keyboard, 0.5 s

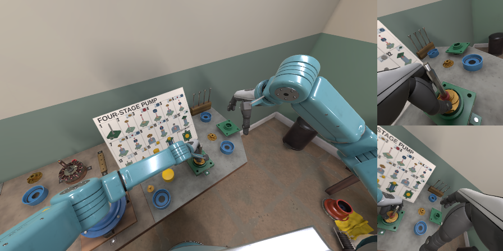R 167 332 356, 0 100 0, -20 0 98, 96, tips 15 -12 123, 21 106 124, 4 106 125. L 52 597 379, 34 94 -1, -5 1 -100, 20, tips 15 -22 125, 15 -72 125, 6 -43 70. Base. Camera 665, 0 72 70, 100 0 0

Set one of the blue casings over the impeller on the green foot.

L> a47 r40 s20 e5 z7 thumb 0 7 -1 index 0 -7 0 middle 0 0 1
